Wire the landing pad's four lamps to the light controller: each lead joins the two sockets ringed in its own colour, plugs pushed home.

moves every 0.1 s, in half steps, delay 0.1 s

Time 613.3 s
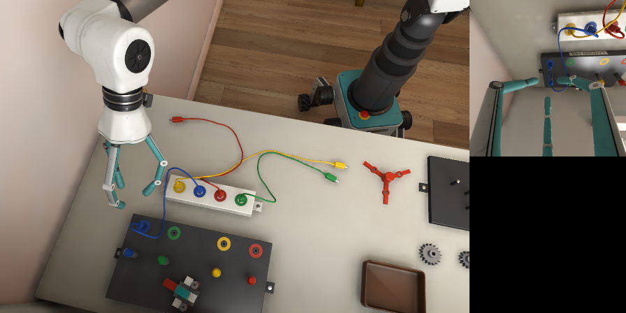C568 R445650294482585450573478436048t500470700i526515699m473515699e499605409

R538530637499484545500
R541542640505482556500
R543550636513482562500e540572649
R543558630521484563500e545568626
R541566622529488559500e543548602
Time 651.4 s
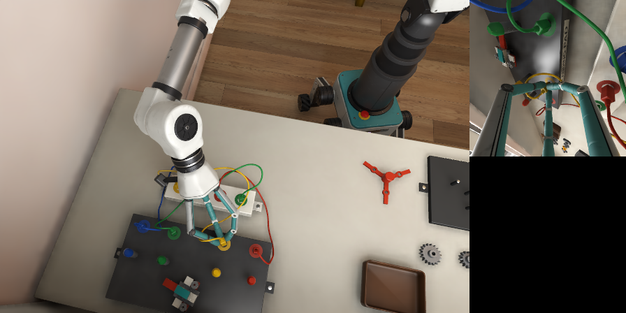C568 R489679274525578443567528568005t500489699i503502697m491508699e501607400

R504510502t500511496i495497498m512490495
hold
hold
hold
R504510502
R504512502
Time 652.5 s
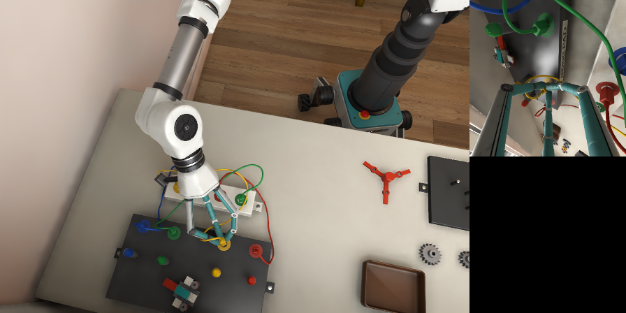C568 R489680274525578443568529568004t500489699i502501696m491508699e501607400

R507476496513528484500t500492500i515508503m492502500
R509466492521552472500t500491501i513508503m491502501
R511462491529574460500t500493501m493503501
R512468490534588453500t500496500m498501500
R511478488536592449500t500499500i501500500
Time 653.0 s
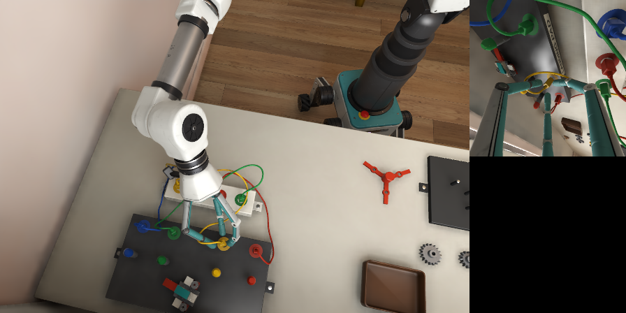C568 R490676273521582446590506544028t500479700i517510700m482510700e501606398

R508488491533582455500t500501500e510490455
R506492495526568463500e509488461
R503494497518544478500
hold
R503496503
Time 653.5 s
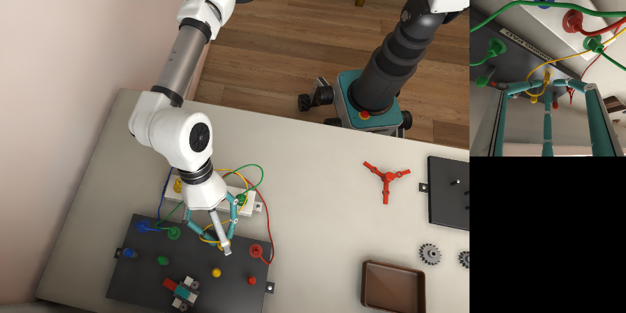C568 R491674271519586453597475493028t500479700i517510700m482510699e503604392

hold
hold
R500496503t500504500i497499500m502499500
R497498503t500506500i495497500m504498500
Rt500506500m504498500
R500498503t500506500i495497500m504498500
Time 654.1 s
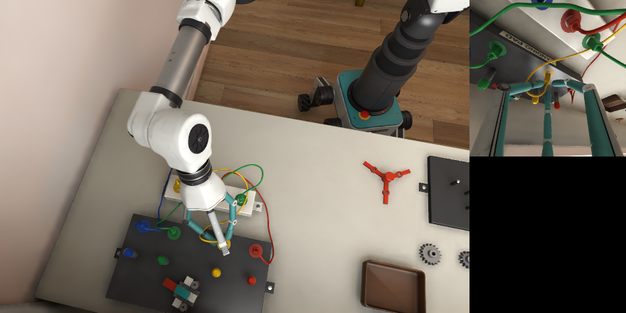C568 R490674271519587454596475492020t500484700i514508700m485508699e503604391

Rt500506500i495497500m504498500
Rt500506500i495497500m504498500
R505498503t500506500i495497500m504498500
R508500504t500501499i500500499m504498500
R509502505t500500499i500499499m504498500
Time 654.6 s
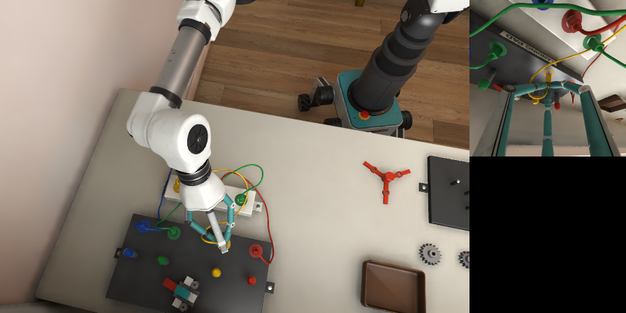C568 R490674271519587454596475492006t500492700i508506700m491505699e503604391

R509504505m504497500
R507506505m504497500
R505510503m501499500
R503516503t500506498i493495497m508495496
R500522503t500511496i485490494m515491492
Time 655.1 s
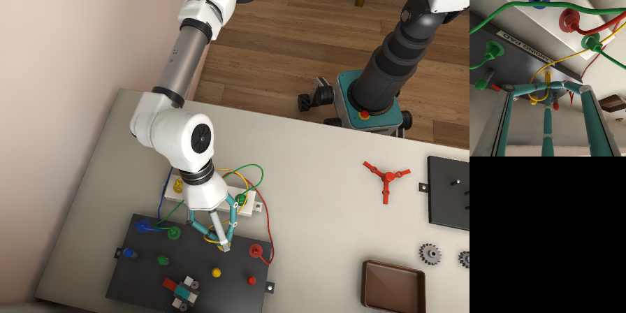C568 R491675271518586453596475492005t500492699i509506699m493504700e503604392

R497528505t500515495i480487491m520487490
R497530505t500514495m520487490
R498532504
R501530502
hold
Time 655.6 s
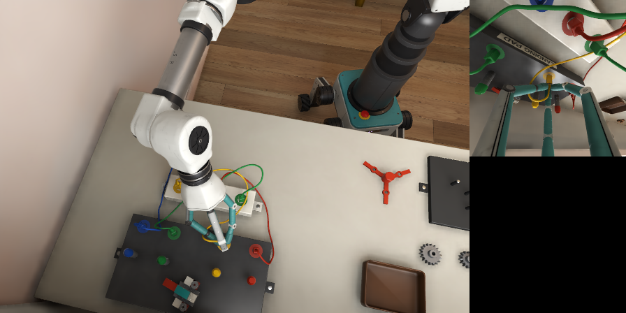C568 R490677271518586452596475492002t500495697i505511699m495504699e503605391

R504524505
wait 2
R505512503
R505500503
R507492502
R505488503
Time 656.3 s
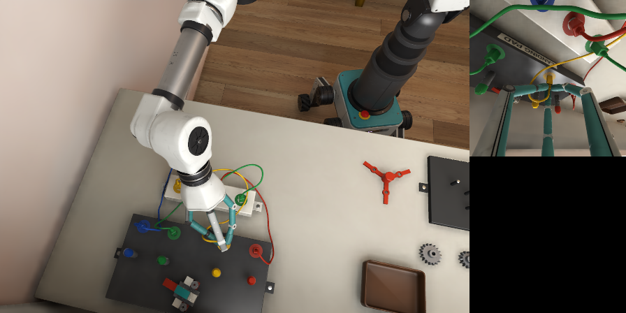C568 R490677271518586453597475492002t500496697i504511699m495503699e503605391

R507488505
Rt500510497i487485493m515492493
Rt500508497i493489495m510494495
Rt500511496i494489496m513494494
R504494505t500497502i506497503m498503502
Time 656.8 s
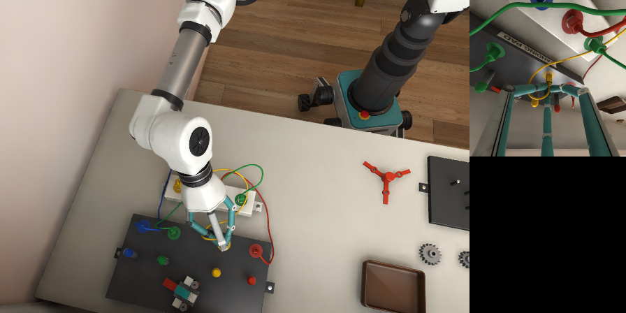C568 R490676271518587454597475492000t500494698i499506697m498500698e503604391

Rt500497501i504495502
Rt500493501i512501502m491506501
R501496504t500489500i515504501m488508500
R501494504t500485500i521507500m485510499
R501490504t500485500i518508500m485509500
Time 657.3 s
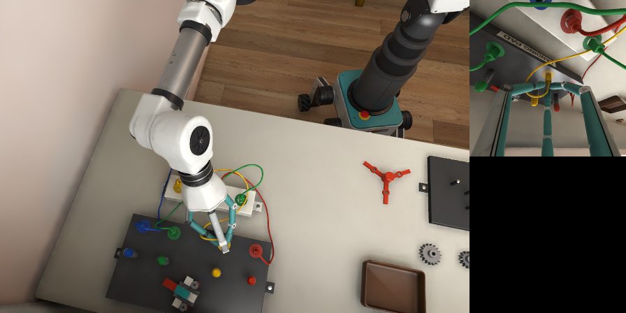C568 R490676271519587454596475492014t500485700i510507700m489506700e503604391

R502484506t500488500i510506500
R501476507t500491500i503503500
R499458514
R497434518
R493410532
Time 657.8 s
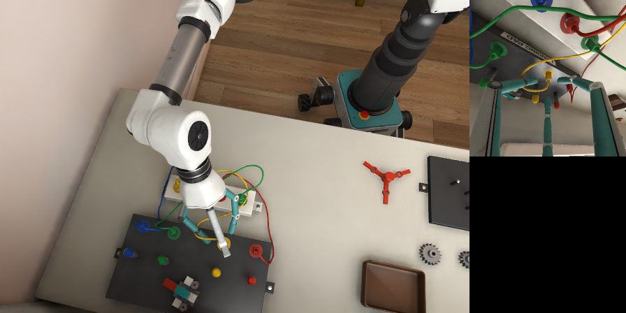C568 R490672272518587453596475492049t500467700i526515699m474515700e503604393

R484392550t500501500
R477390566t500503500
R471398578t500502500
R471414581
R476432572
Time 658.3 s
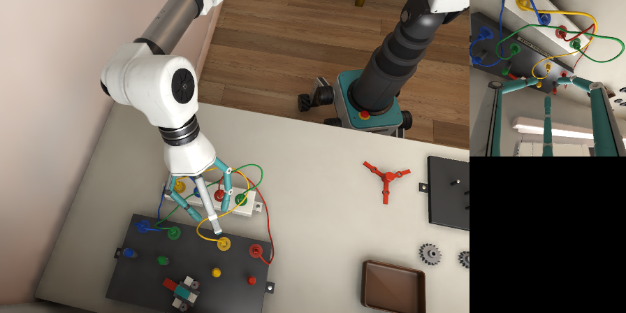C568 R486652282518586453596475492048t500469699i526516699m474515700e501603401

R482450554
R488462536
R495476522
hold
hold
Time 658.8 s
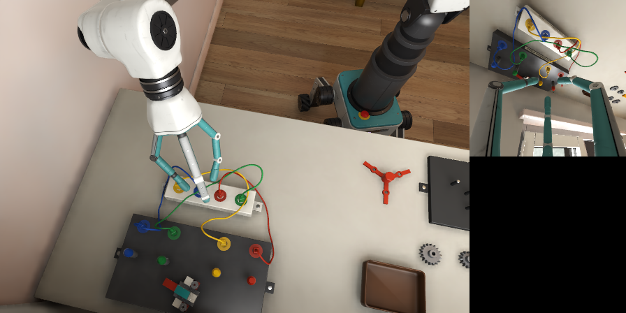C568 R481642293519586453596475492048t500470699i526516699m474515700e500605407

hold
hold
hold
hold
hold
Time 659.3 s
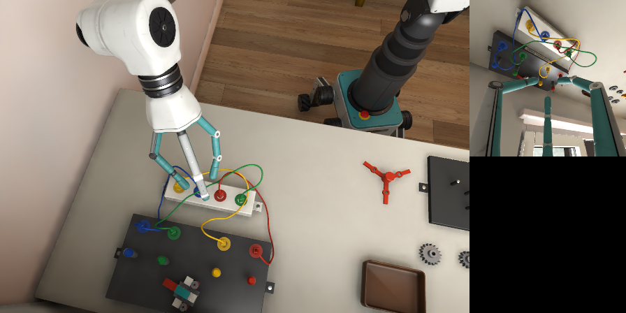C568 R481641294519587454596475492048t500470699i526516699m474515700e500605408

hold
hold
hold
hold
hold
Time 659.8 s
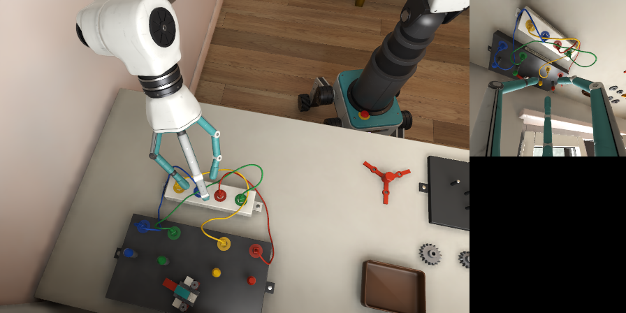C568 R481641293519587454596475492048t500470699i526516699m474515700e500605407

done
